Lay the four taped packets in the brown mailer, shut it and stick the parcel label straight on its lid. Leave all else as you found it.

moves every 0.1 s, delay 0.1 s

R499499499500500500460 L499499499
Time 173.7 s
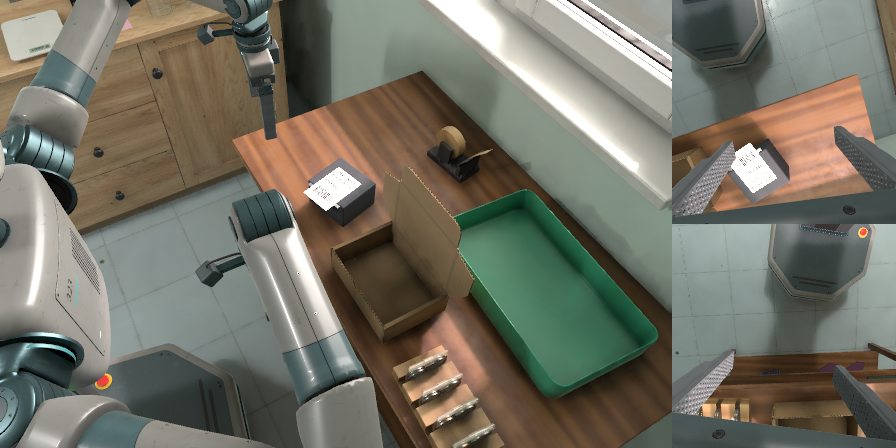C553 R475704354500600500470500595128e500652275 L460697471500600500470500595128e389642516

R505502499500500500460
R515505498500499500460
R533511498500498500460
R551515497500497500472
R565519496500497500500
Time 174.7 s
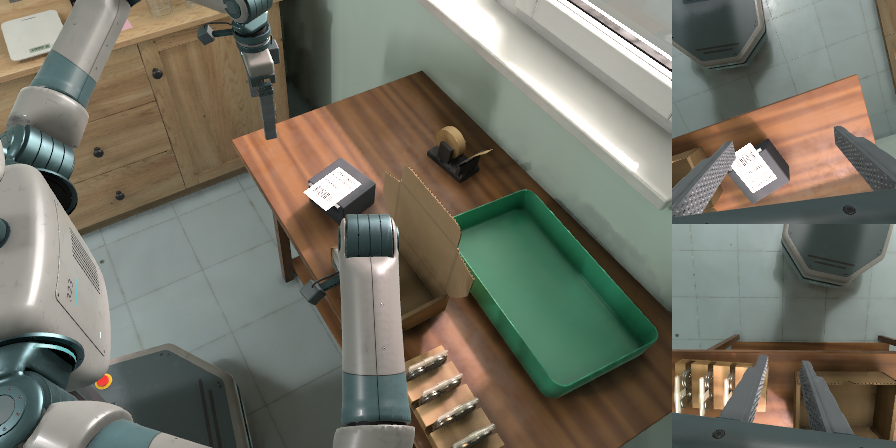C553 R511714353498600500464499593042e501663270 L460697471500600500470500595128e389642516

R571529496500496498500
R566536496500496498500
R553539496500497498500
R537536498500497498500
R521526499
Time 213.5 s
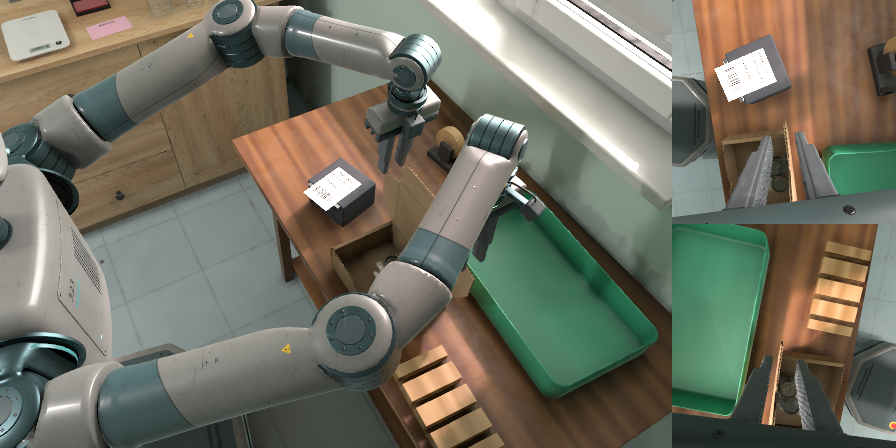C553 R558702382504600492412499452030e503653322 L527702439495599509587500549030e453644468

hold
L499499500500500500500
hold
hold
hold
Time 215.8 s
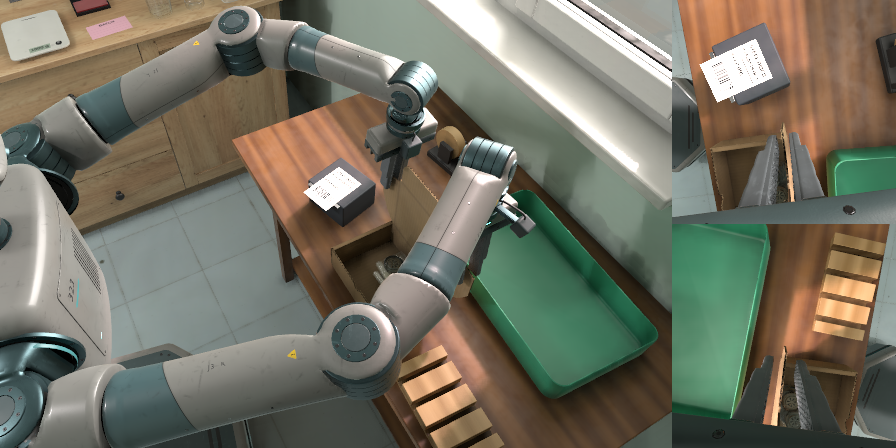C553 R558715382505599490412500452012e504659320 L527715439495599509588500548002e453650470

hold
hold
R497499499501504500500 L498499499500496500500
R496499499501510500500 L496499498500490500500
R494499498501518500500 L495499496500482500500
R492499498501525500500 L493499495500475500500
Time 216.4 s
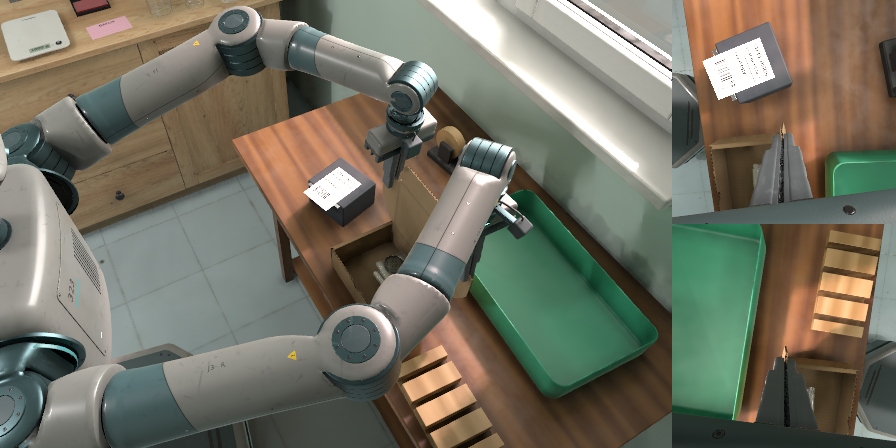C553 R558715382505599490409500458002e504659320 L527715439494599509585500553002e453650470

R490499498501530500500 L493499494500470500500e502499496
R489499498501532500500 L493499493500468500500e500498497
R489499499501533500500 L493499492500468499500e500497498
R488499499502533499500 L492499490500468498500
R487500499503532498500e502500492 L492499489500468497500
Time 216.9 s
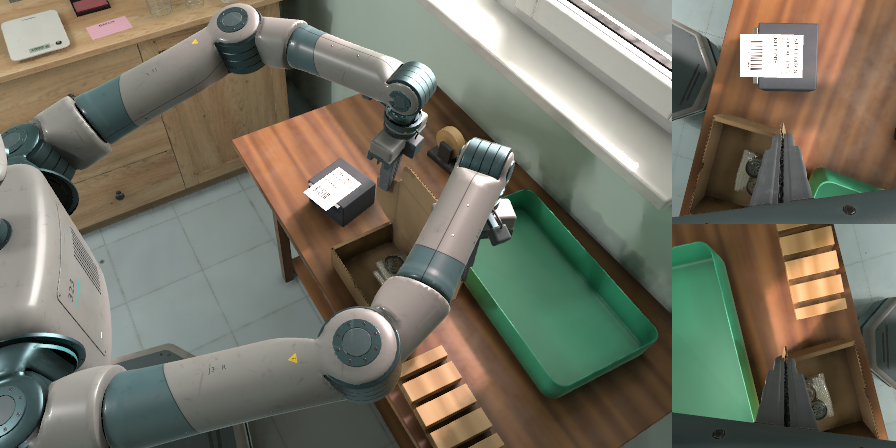C553 R554715381501599489400501498002e505660320 L524715437492599507556499583002e453649471

R486500499503532497500e502502488 L492500488500468496500
R485500499504531496500e502502483 L492500488501468495500
R485501500505531495500 L491501488501469493500
R484502500507531494500 L491502487501469492500
R483503500508530494500 L491502487501470490500
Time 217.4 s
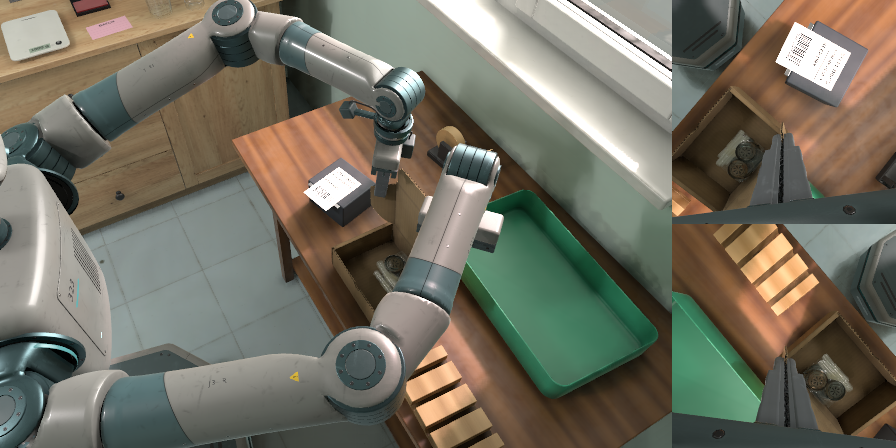C553 R549715381503600494409505541002e505660313 L521715433497600506515495599002e451647473

R483504500510530493500 L491503486500470489500
R483505500511529492500 L490504486500471487500e492492508
R482506500513529491500 L490506485500471485500
R482507499514527490500e499510462 L489507485501473483500
R481510497516525488500 L488509485501475481500
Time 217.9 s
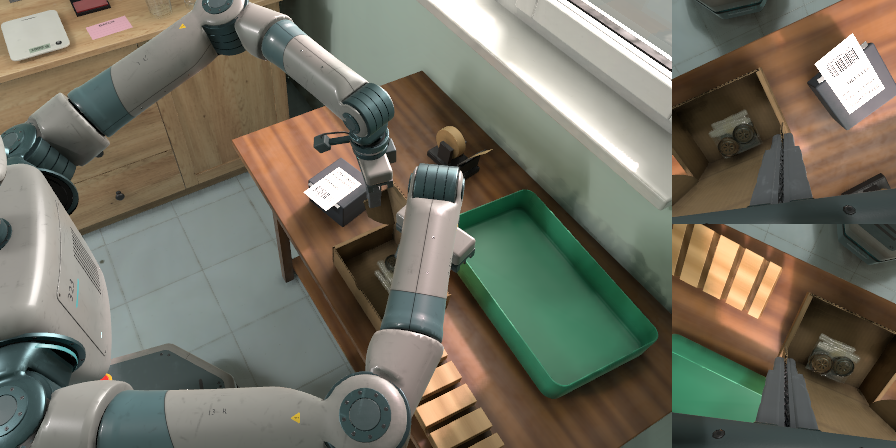C553 R543718381514599504434506575002e506663300 L518718427512599509473495596002e447644477

R481513496517521486500 L486512485502479479500
R481517495518516482500 L484516487505484476500
R482520493518510478500 L483519488508490474500
R483523491517505475500 L483522490511494472500
R484525490516503473500 L483524491513497472500e519509479
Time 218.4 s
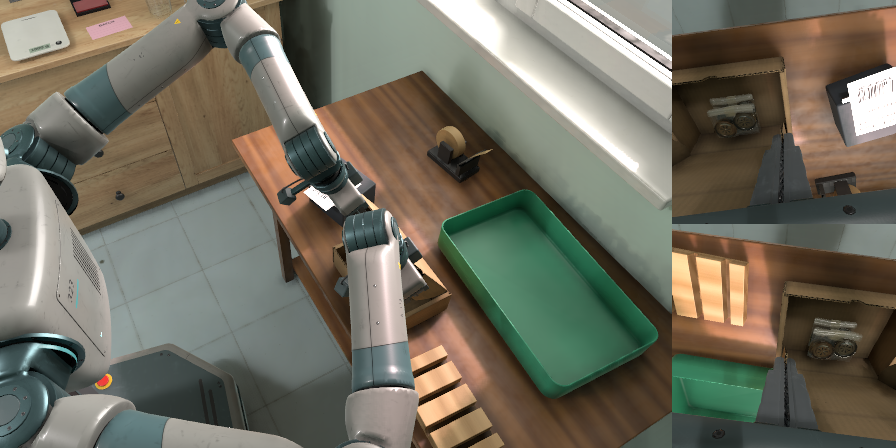C553 R535724380540589522455499589002e505670282 L512724422540589522450502587002e444641479

R486528491516501472500 L484527492514499472500e526518472
R488528492516501473500 L486527493515499473500e532527465
R490524494513501477500 L489523495512500477500e529530466
R493518496510501482500 L492517496509500481500
R496511498506500489500 L495510498505500488500
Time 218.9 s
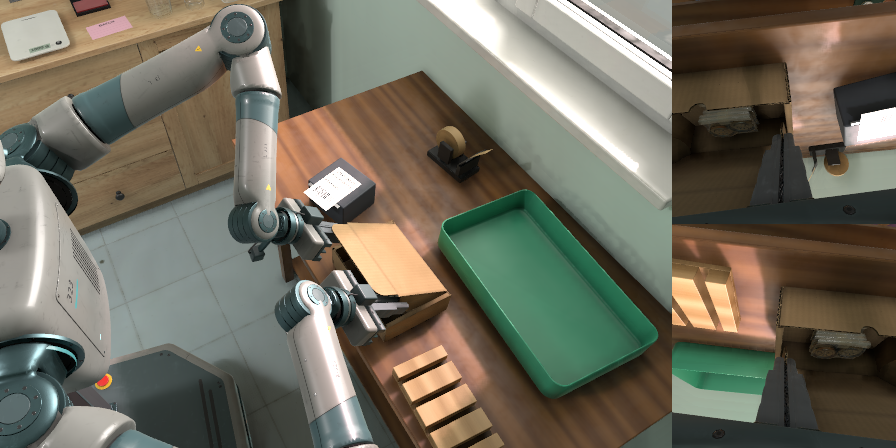C553 R530734377568563538454496589002e501687269 L507734419569562537450504587002e454648467

R498505499503500494518 L497505499502500494518
hold
R499500500
hold
L498499501
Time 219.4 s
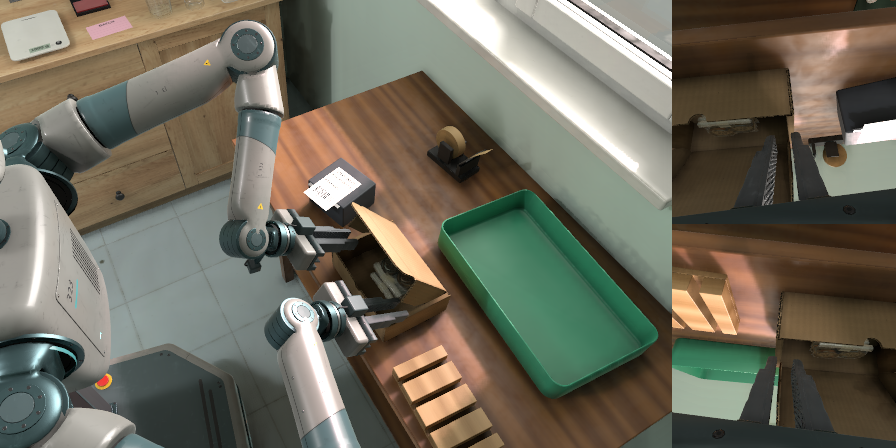C553 R529736376573556540454496589020e499694267 L507736418573556539450505587020e458652463

R496497499 L496497499
R493494497 L492494497
R487490494 L487490494
R484487491 L483487492
R483487491 L483487492
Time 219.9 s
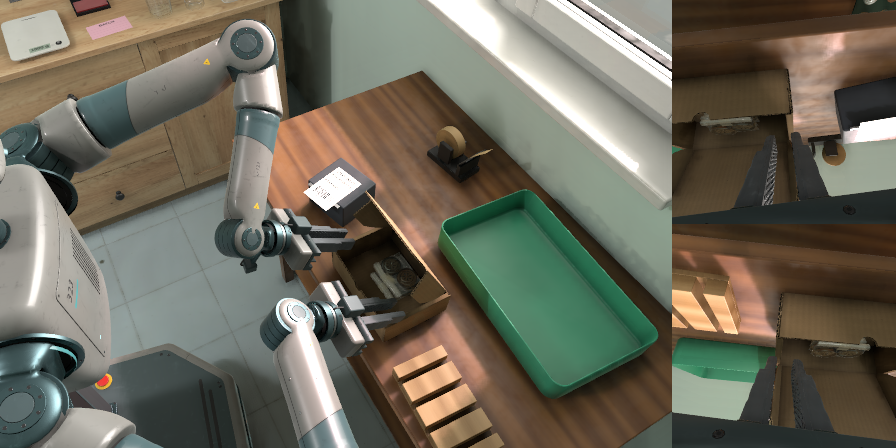C553 R527735375573556540454496589020e499693266 L504735417573556539451505587020e458652463

R487489493 L487489493e501493493
R491493496 L491493496
hold
R498498500 L498498500
hold
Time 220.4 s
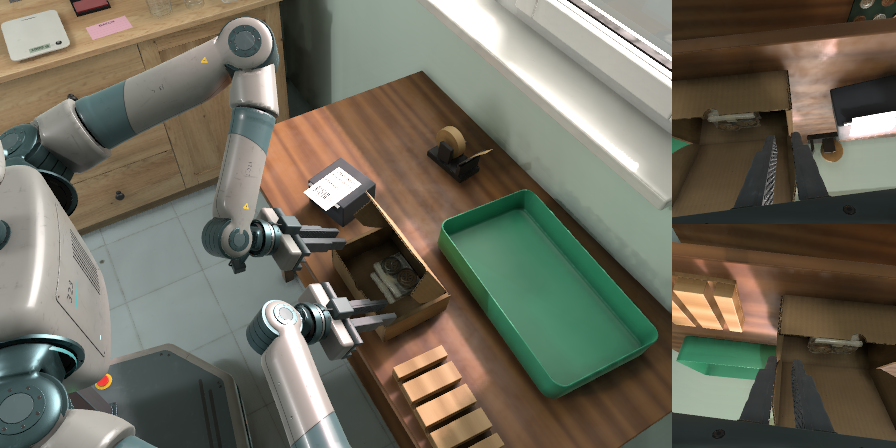C553 R523732373573556540454496589020e498692265 L500731415573556539450505587020e458649461

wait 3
R499498501
hold
hold
R499499501
hold
hold
R501498498495497500540e501489497 L498490500503503504540
R504496494490493500540 L498478500506507509540
R508493488481488499540 L499460500511513516540
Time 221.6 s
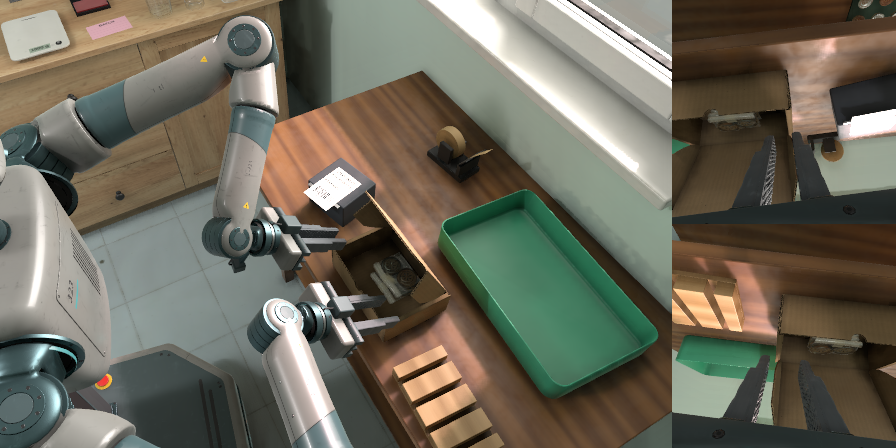C553 R524732373572557540453498588053e499692265 L500730415573557539452502587038e458649461

R511492483475483499530 L501447499514518522527
R514491482471478500500 L506437500516522526500e458430515
R517490482470476501500 L510434499516525527500e456435514
R519490483470475501500 L517435499515527527500e459447512
R520489485471475501500 L523439499513528526500e468463509
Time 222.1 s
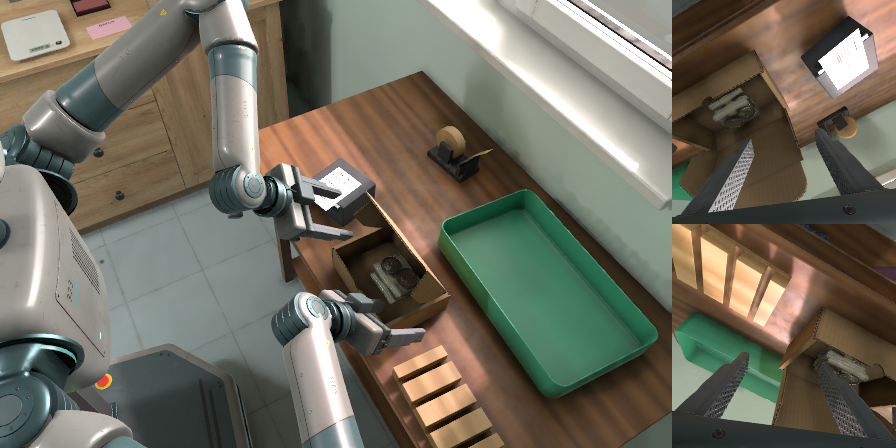C553 R529729366562570535432527568090e498676259 L502709415562571534481472594080e445625465

R521490486473474502500 L532445500512529525500
R521490488474473503500 L539449501511530524500
R522490489475471503500 L547457501510531524500
R523490491475470503500 L553464500509533523500
R524491493477470504500e503476516 L557476499508533522500
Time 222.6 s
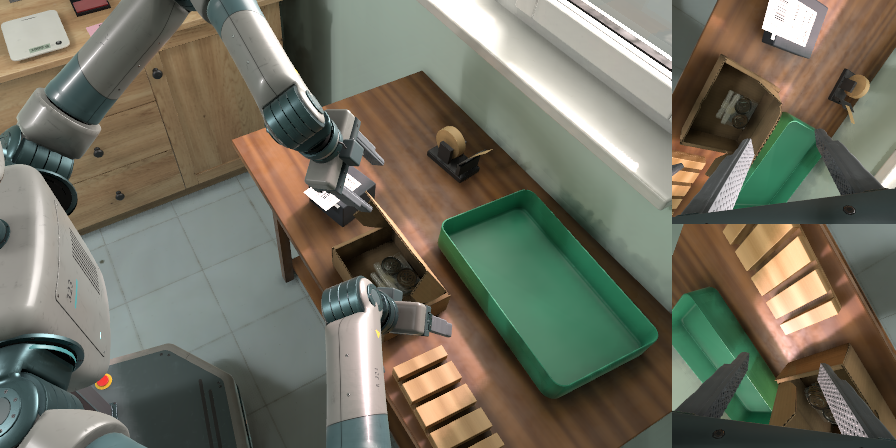C553 R538725361548583527413542524090e496661258 L517688415545586525531459586080e437614467

R524492495478470504500 L558486499507533520500
R524492498480469505500 L553500496506533519500
R525492500481468505500 L544515492505532517500
R526494505482466506500 L523524486504527513500e528529472
R527495510483465506500 L498527482503519508500e514517488
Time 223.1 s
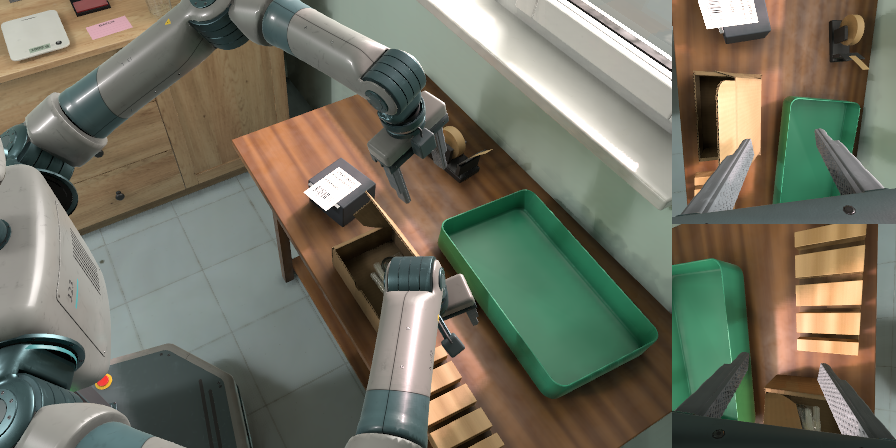C553 R549723359532593518411536473090e498654266 L539686413527595515576470558080e450624455

R526497519486465505500 L476525479502511502500e501504503
R524497528490465504500 L462524478502505499500
R519499537494465503500 L458524478502502497500
R513500544496464502500 L459527479502501497500
R506502548498464502500e509511556 L462531480502500497500
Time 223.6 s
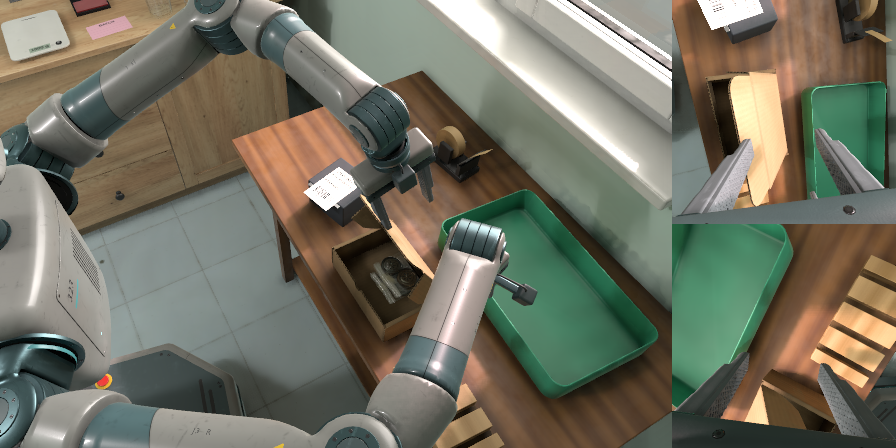C553 R559722369516598514434522428090e503654284 L530696404527595515583469546080e452627454

R499503550498464502500 L464535481
R493504550499464501500 L467540483501500498500e504506499
R489505549500464501500 L470542484501500497500
R485507548501464501500 L473545486502500497500
R484508547502464501500 L476547488502500497500
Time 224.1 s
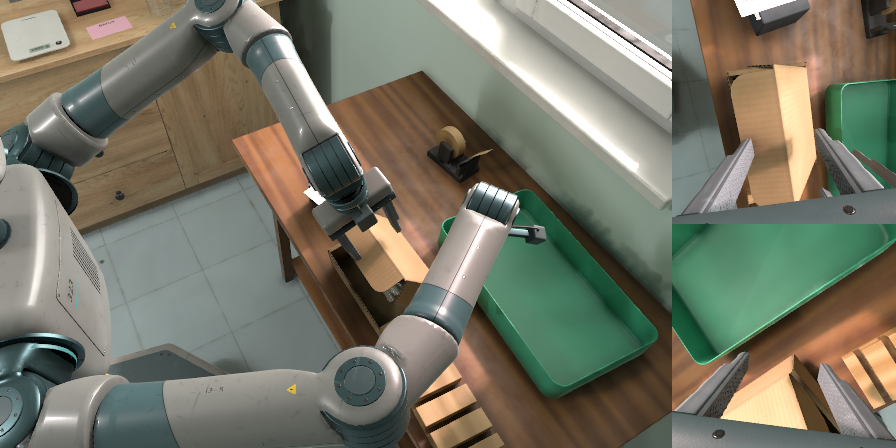C553 R558724389505598518477518404090e506658305 L516710397531594517582465545080e451627456

R482512546503464501500 L481549490502500497500
R481514545504464501500e495517546 L484550492502500497500
R481518542504465501500 L489549495502500497500
R481521539505467500500 L493547497502500497500e514524491
R483524531504473500500 L497540499e512523492
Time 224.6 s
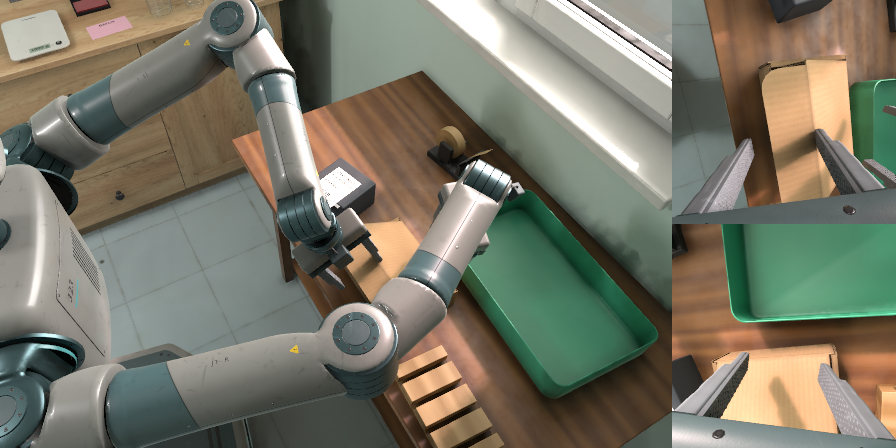C553 R552729407493597521526522406090e504665323 L510730393536591520580459544080e456634453

R487526520504481500500 L501533501501500498500e510520494
R491527510502489500500 L503524502501500498500
R494527503 L503515502
R495526500 L501504501
R495530499 L500495500
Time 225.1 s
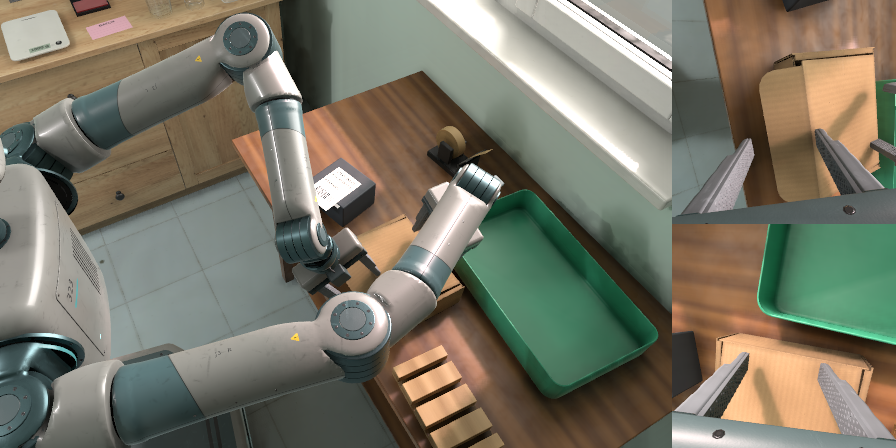C553 R548738413488597522546525415089e503672331 L510741393538590522579456543080e460641450

R495533499 L498485500
R494536499 L497475498
R494537499 L493472495
R494536499504500504500 L488475492
L486490491500500500500
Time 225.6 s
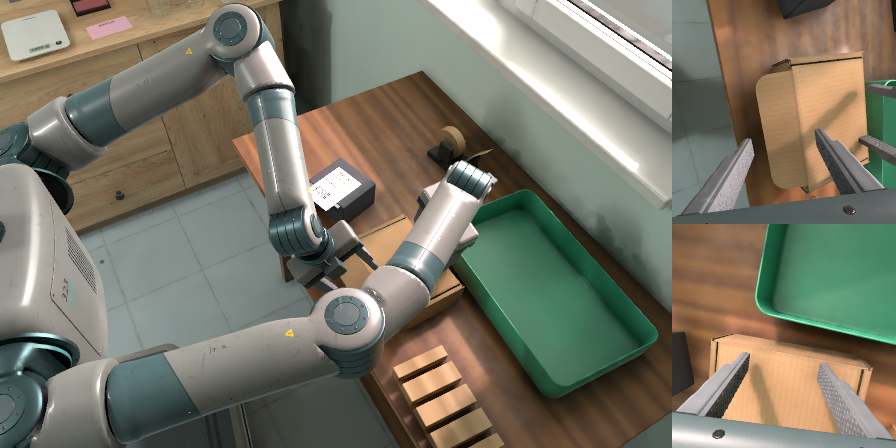C553 R548739413492598518547520414088e503672333 L508734393539590521579456543080e459638451

L487508492
L491521494e505508493
L495525497
L498519498
hold
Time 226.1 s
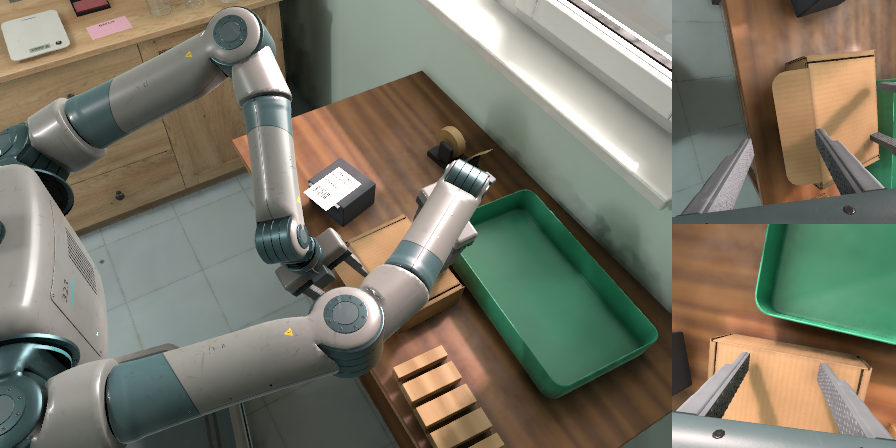C553 R548740413493598517547518414088e502672333 L503738390539590521578455543080e459638448

hold
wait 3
L502501500
L504501500
L505502500
hold
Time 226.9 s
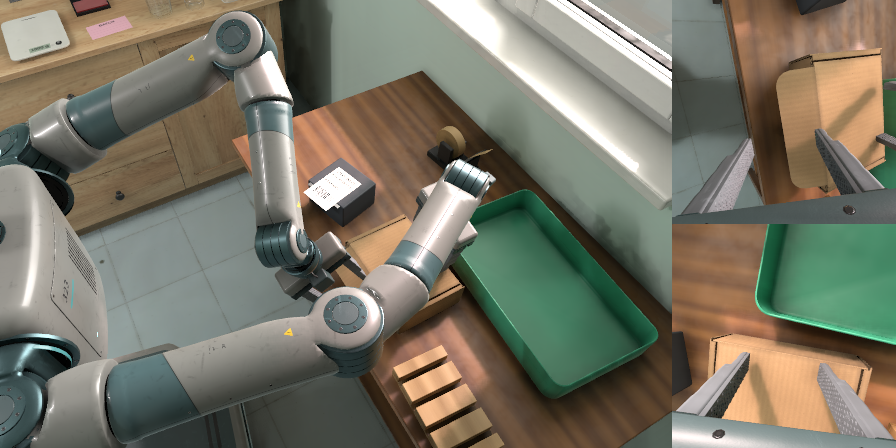C553 R547740413493598517547519414088e502672333 L503739390539590521579456543080e460639448

hold
hold
R494530499
R494524499
R494514499
R495504499e503505489 Le500499500
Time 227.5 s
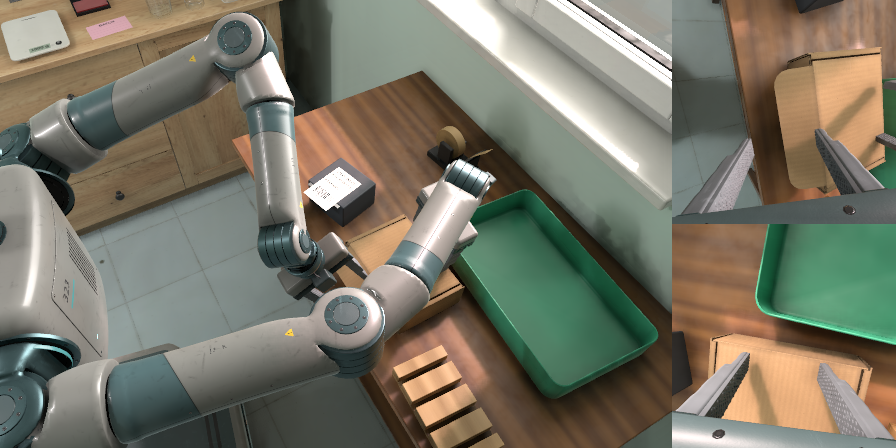C553 R547740413493598518548519414088e502672333 L504740390539590521579456543080e460640448

R496494500
R499487501506500503500
R506484506506500500500
R514483510506499497500
R516488512505499495500
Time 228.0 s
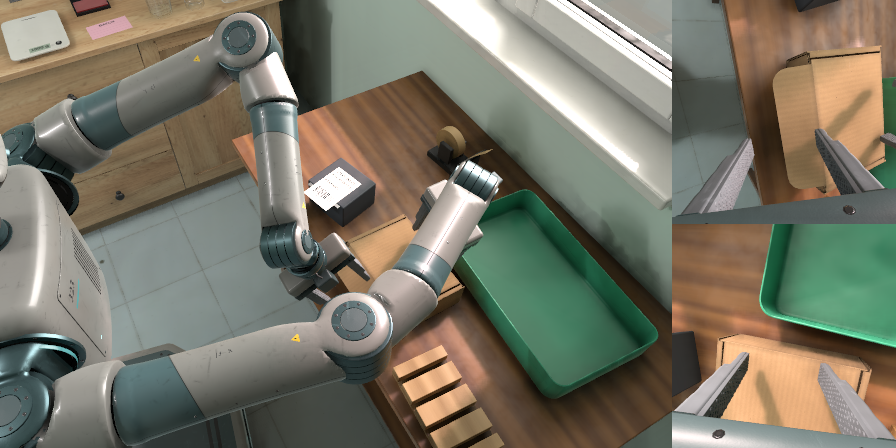C553 R549736414490597523547525415090e503671331 L504740390539590521579456543080e460639448

R515494511504499495500
R510498507
hold
hold
hold
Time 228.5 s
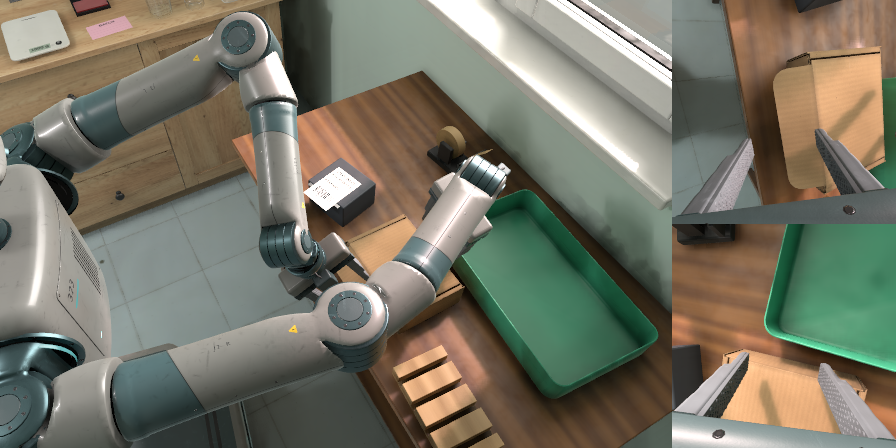C553 R554734418494596527550526417090e502670334 L504740390539590521579456543080e460639448

hold
hold
hold
R498500499
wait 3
R499505499
R499511500
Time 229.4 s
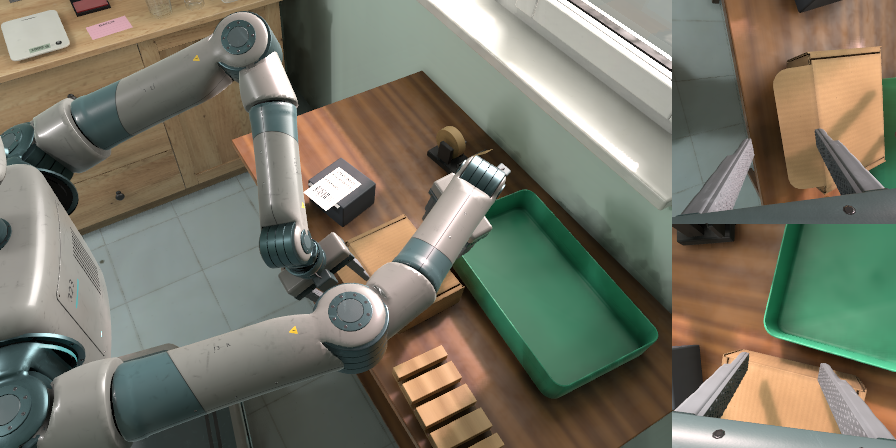C553 R554734418495596527550526417090e502670334 L504740390539590521579456543080e460639448

R500519500
R500523500
R500525500
R500524500
R498522499
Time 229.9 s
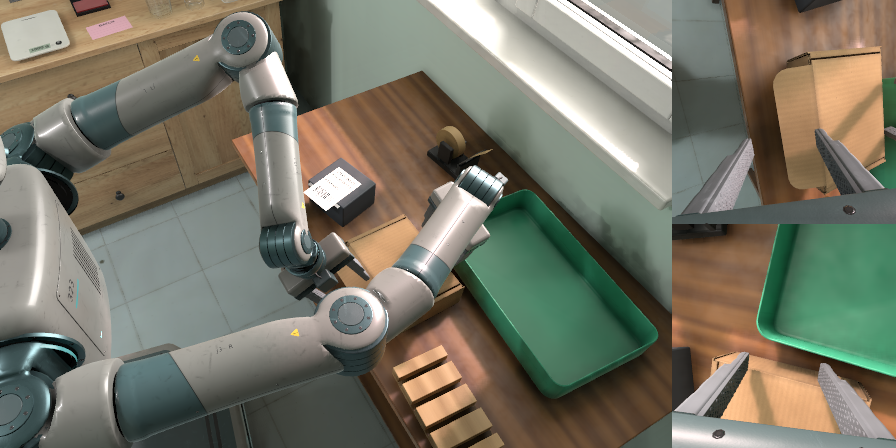C553 R554741418494596527550526417090e502675335 L504740390539590521579456543080e460639448

R496519498499500500500
R491512494498501502500e499505499
R486507491498501503500
R483502489498501504500
R481500489497501505500
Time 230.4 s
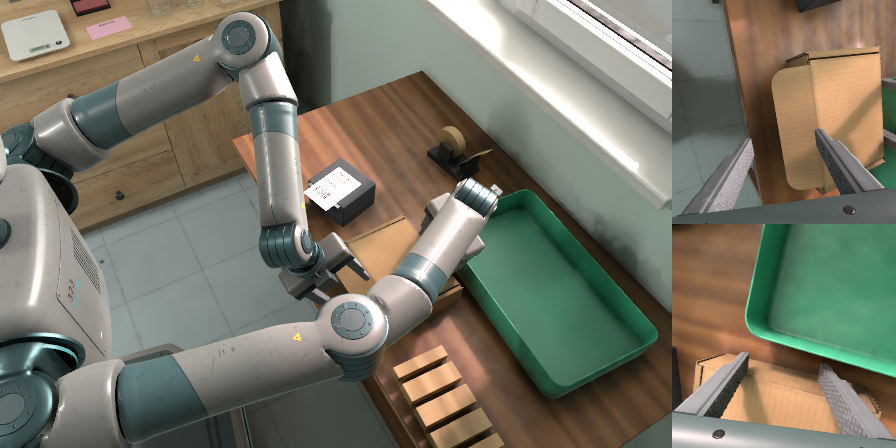C553 R553748417493596526549526416090e502678334 L504740390539590521579456543080e460639448

R483499490
R485499492498501504500
R490499494
hold
hold
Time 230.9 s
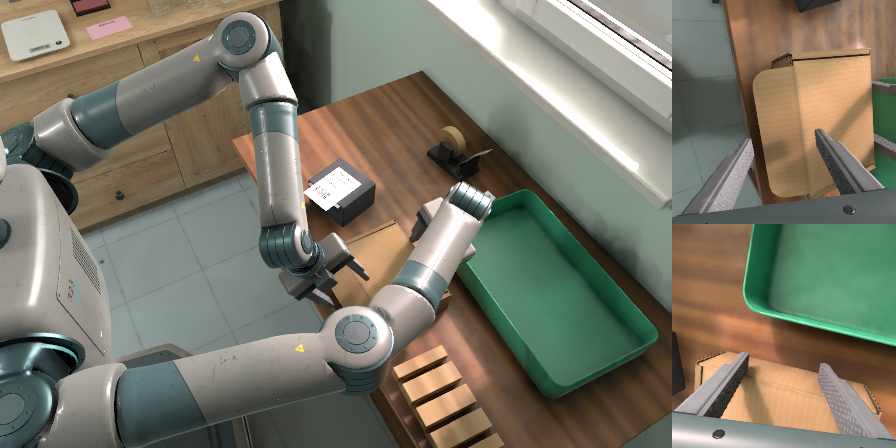C553 R546749413488597523546526415090e504678329 L504740390539590521579456543080e460639448

hold
hold
L499503500
R499499500 L499508500500501500500
R499499501 L500512501
L502512502
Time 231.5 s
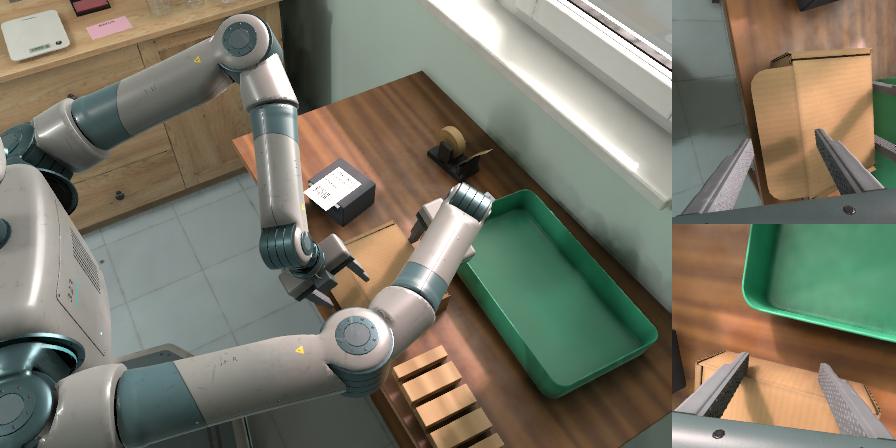C553 R546749413488597523546526415090e504678329 L504742390539590521579456543080e460639448

L506508504501501499500
L510503506501500498500
L513499507501500497500
L513496508501500497500
L513493508
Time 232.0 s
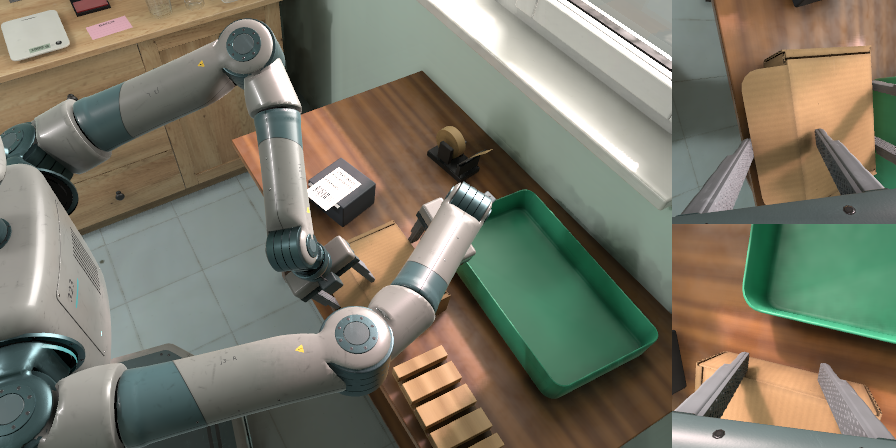C553 R546749413488597523546526415090e504678329 L508744392540589522578454542080e461642448

L513491508501500498500
L513489508
L514488508500500500500
L514488509
L515488510499500502500
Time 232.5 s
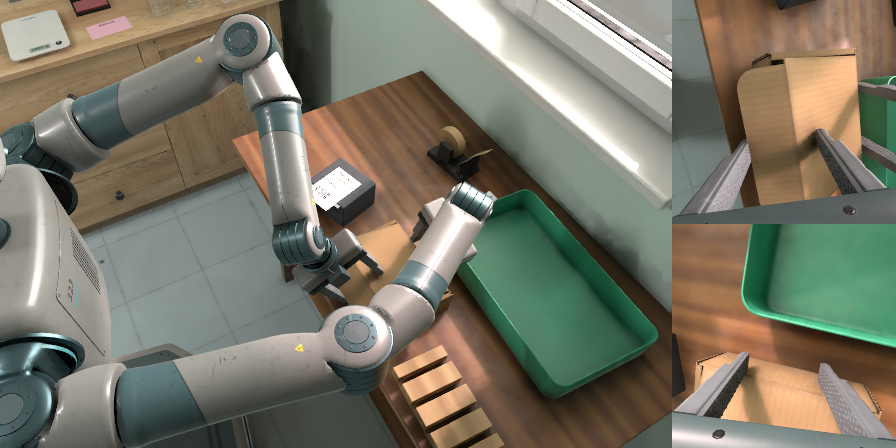C553 R547749413489597523546526415090e503678329 L512740394542588522578453541082e460641449

L515490510498499503497
L515492510498499504500
L514497509497500507500e498504509
L514500509496500508500
L515504510495500509500
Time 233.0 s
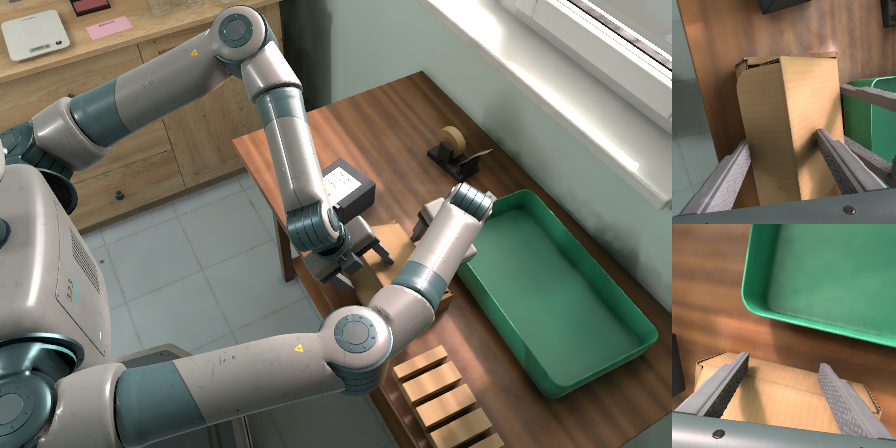C553 R547749413489597523546526415090e504678329 L517735396540589521579455542083e458639452

L515507510495499509500
L513509509494499511500
L511511508493499514500
L507510505492500515500
R497498499 L502509503492500515503
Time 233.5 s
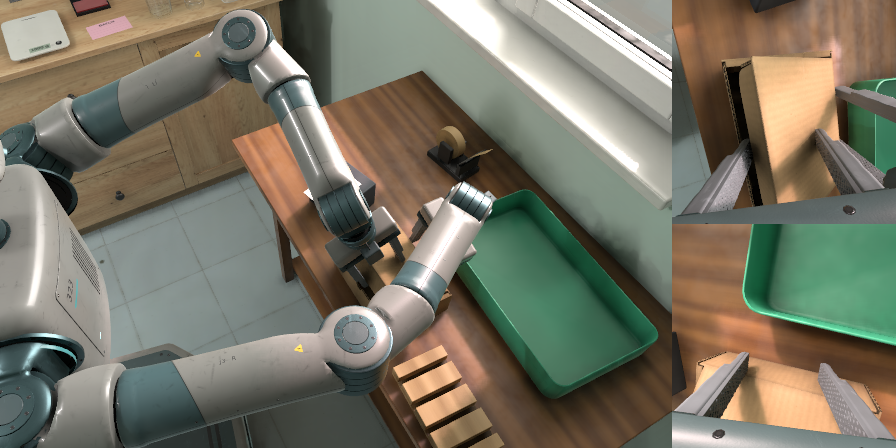C553 R547748413488597523546526415090e504678329 L522737399528595516583468545080e459642455

R499486500502500501500 L497508500493500513500
R501471500504500502500 L495509499494500510506
R507459498505500503500 L496508499495500508500
R513455495506500504500e498482507 L496507499496500508503
R520461491505500504500 L497507500496500509500
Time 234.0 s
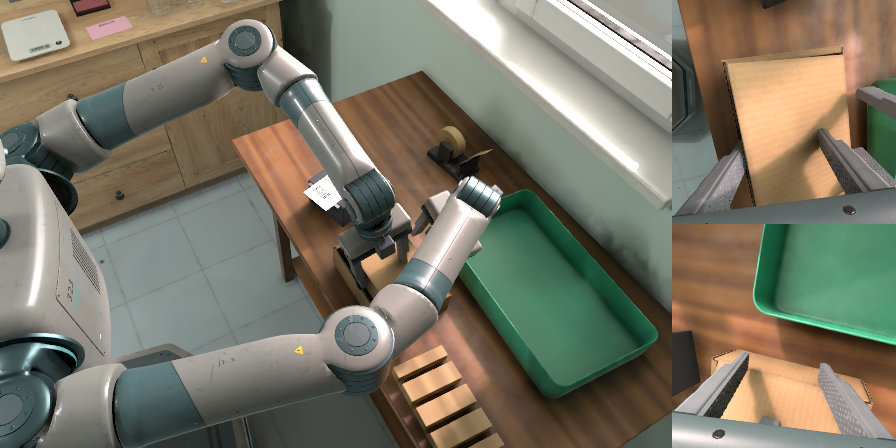C553 R548740413486595527545530416090e504675328 L522739399514599507587484547091e460648457

R524471488505500503500 L498506500496500509500
R519483490 L497506499496500508500
R510492493 L496504499497500506500
L492496496500500500500e499495499
L486489494503500494500e496482499
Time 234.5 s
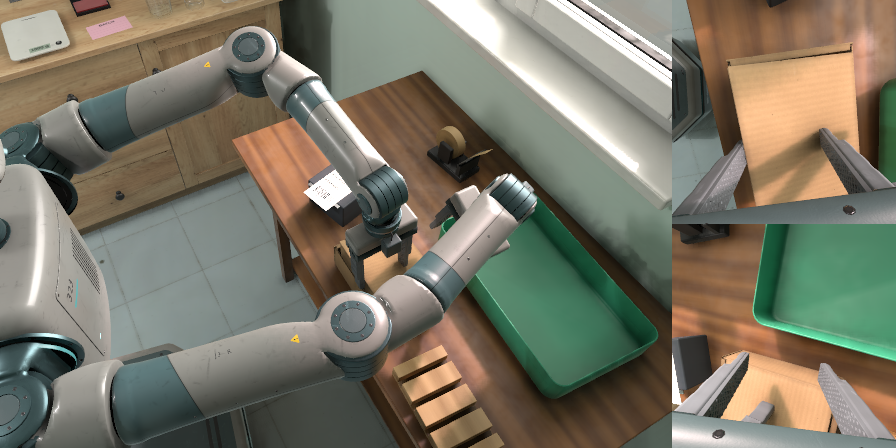C553 R555731410483593532544536418090e503671331 L522740399506600504588493547091e461652457

L477487489504500492500e494476499
L471489485504500493500
L468496483502500496500
L468503484
L473511487
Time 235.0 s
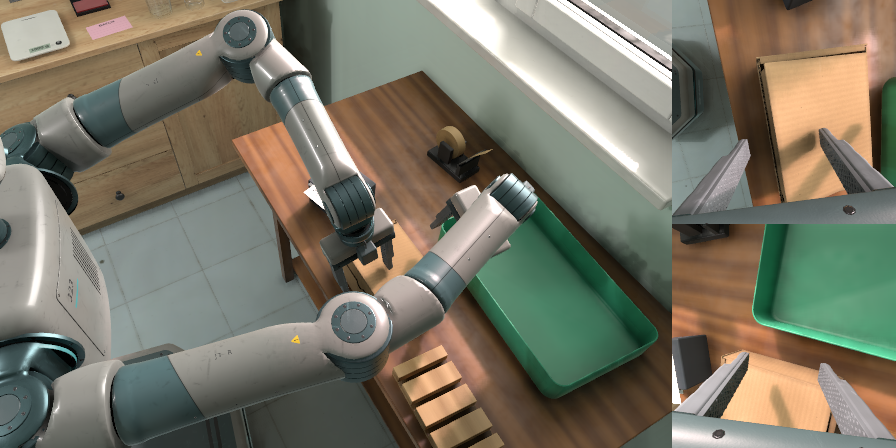C553 R555730409483593532544536418090e503671331 L513737394515598508587483546090e458644457

L480516490
L487517493
L493517496
L496515498
L498513500
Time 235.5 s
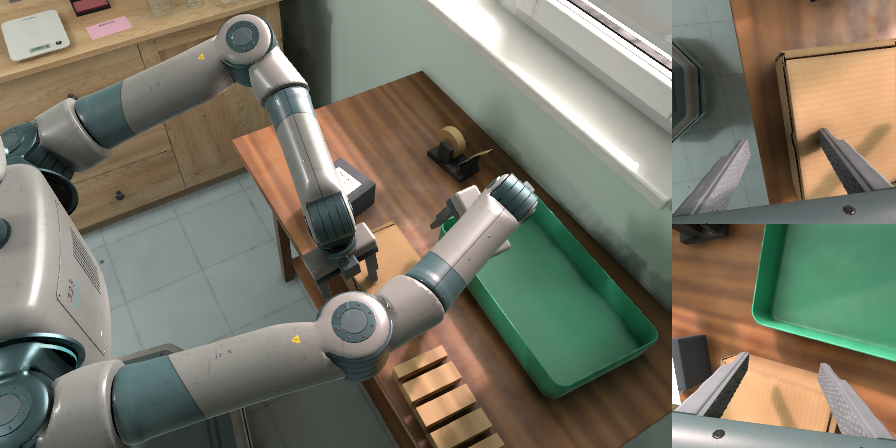C553 R556731409483593532544536418090e503671331 L506743391515598508587482547090e459645456

L499509500
L499504500
L499495500e499497500
L499485500
L499474500
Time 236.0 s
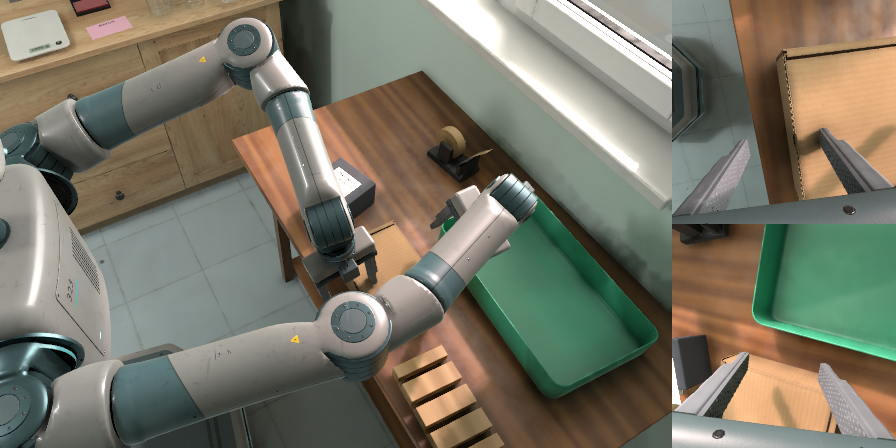C553 R556731409483593532544536418090e503671331 L506744391516598509587482546090e460647456

L499468500
L498475500
hold
L499495500
hold
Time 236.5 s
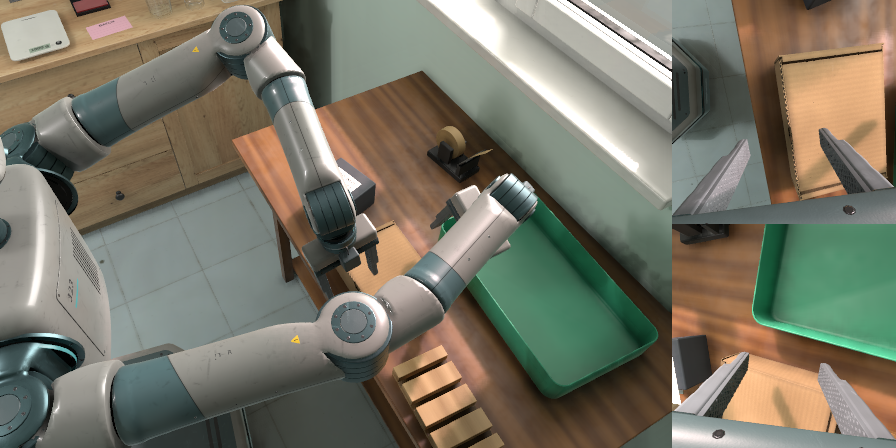C553 R556731409483593532544536418090e503671331 L506736391515599508587483546090e458641456

hold
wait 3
R498498499 L497499500
L496498500
hold
hold
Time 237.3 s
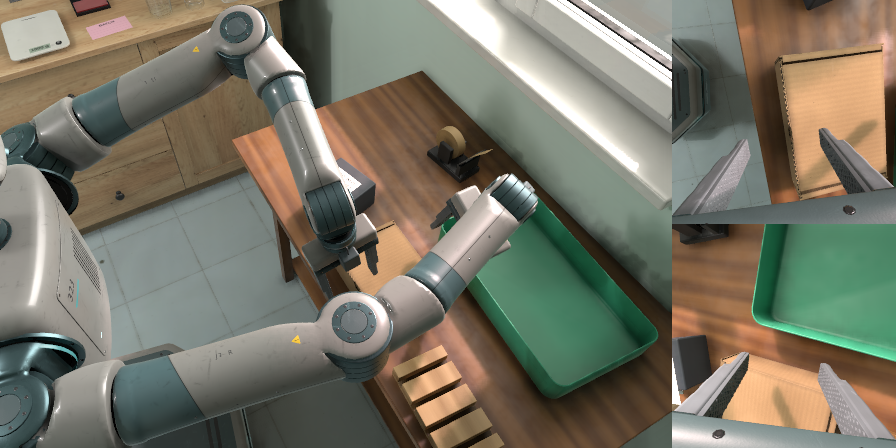C553 R556731409483593532544536418090e503671331 L506735391515599508587483546090e457641456

hold
hold
R498499500 L503498506499500500460
L508495513497500500460
L516492525494500500460
L522489534491501500460e486510535
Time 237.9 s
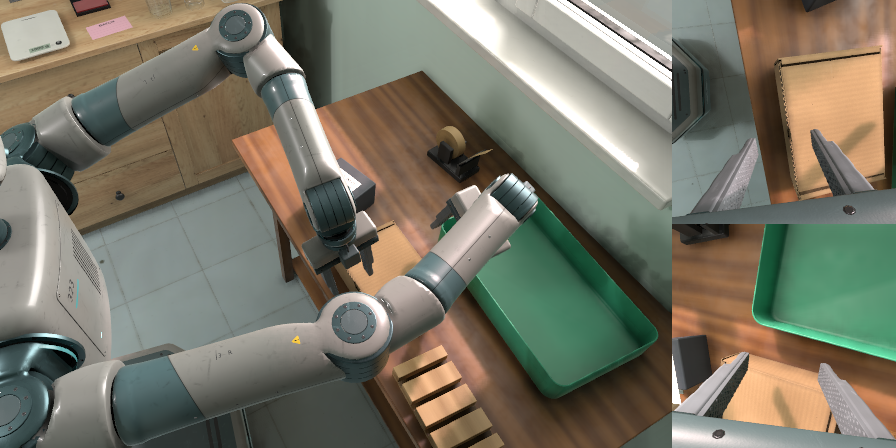C553 R556730409483593532544536418090e503670331 L507735393515599507587483546054e457641458

L529488540490501499460
R497499499500500500460 L532488541489501499485
R492499493502503500460 L536489537490501499500
R486500487504506500460 L538490533490500500500
R477500481507509500500 L538491525491500500500
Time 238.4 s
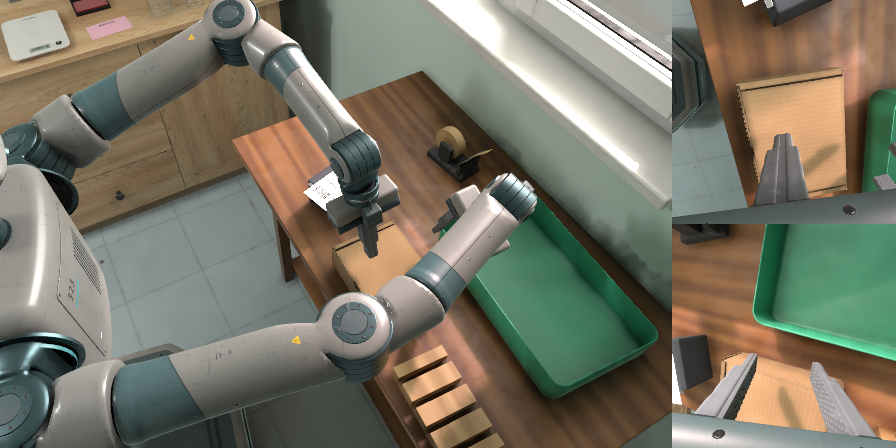C553 R555730409483593532544536418053e503671329 L518731407515599494588490547000e451646472

R469499479508512500500e509507424 L535492518492500500500e504518502
R463498480510513501500e505506423 L532493514493501499500e506515497
R454496485511515501500 L535492511492501499500e509514491
R445495492514517502500 L540490511492501499500e513519485
R437493502516519503500 L540490509492500499500e517519480
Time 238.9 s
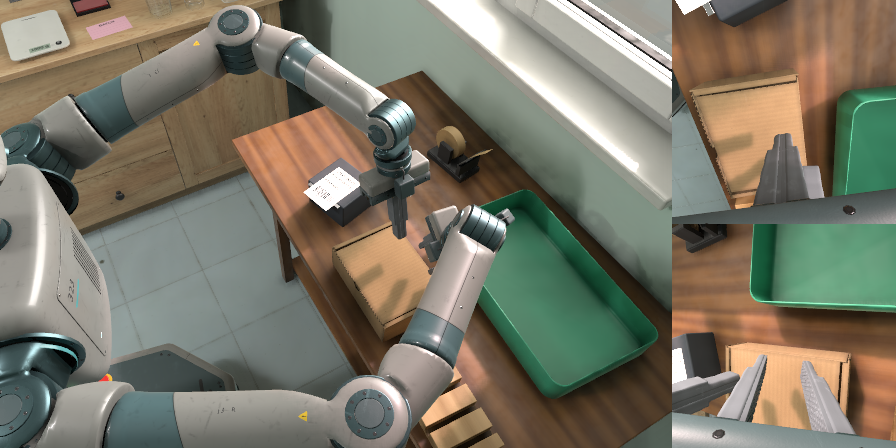C553 R544731402490589544530545416044e507672299 L533728415514597482588496547000e452653474

R433492511517520505500 L534492506493500499500e515516480
R433491521518520506500 L523494504e511512484
R434491529519520506500 Le507509490
R436493536520519507500e499520495 L504497501499500499500e504507495
R438494541520518507500e501532507 Le502503497
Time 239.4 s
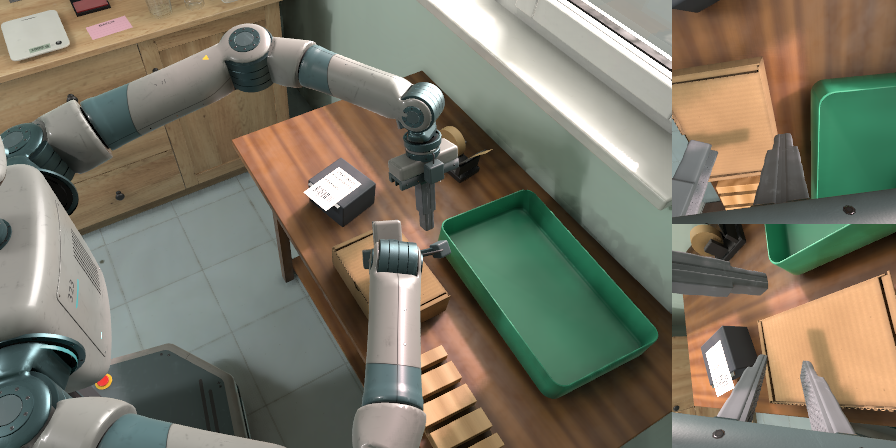C553 R519728407502577564505564423044e504674280 L546725418514595473588500547000e456658468

R442498545520517508500e501549519 L499499500
R446501548521517509500
R453507551522516509500
R460513553522516509500
R470517547520514508500
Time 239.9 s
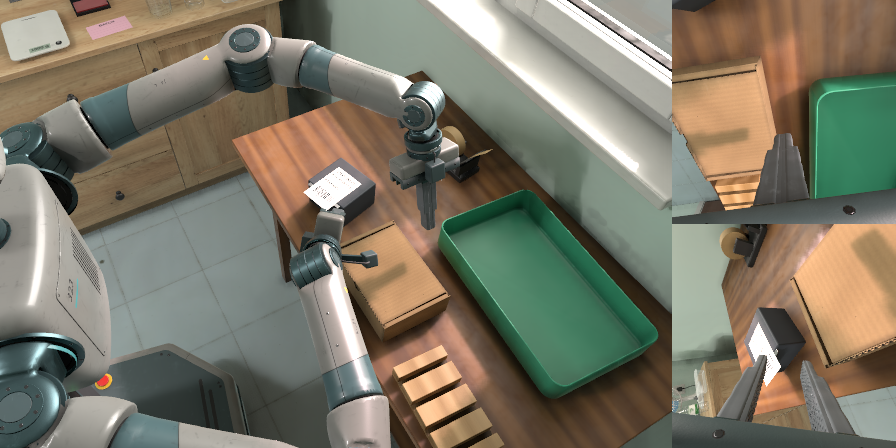C553 R496729425513557581480581445044e504693287 L546725418515595473588500547000e457658468

R480518538516511507500
R489514524511507504500
R495508512506504502500
hold
hold
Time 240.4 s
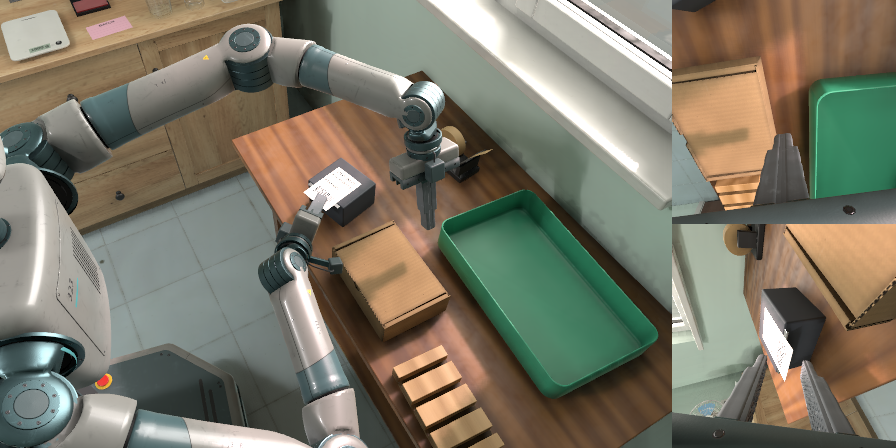C553 R488735439520542589467588466044e496721299 L546725418515595473588500547000e457658468

hold
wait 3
R500500500
hold
hold
hold
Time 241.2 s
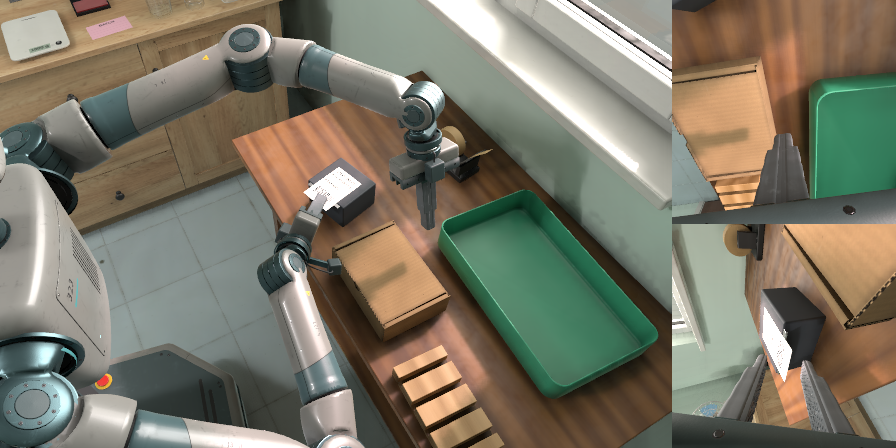C553 R488735439521541589466588467044e496722299 L546725418515595473588500547000e456658468

R500500502
R501501505
R502502511
R503504515
R503504518
R503505518501500500500
